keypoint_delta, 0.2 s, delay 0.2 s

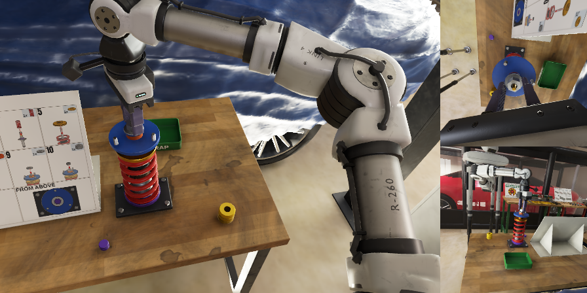R -131 434 460, -1 100 0, -56 0 83, 34. Camera 1446, 7 73 68, 99 -10 0

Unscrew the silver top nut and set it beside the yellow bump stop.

R500500500487499516514500484
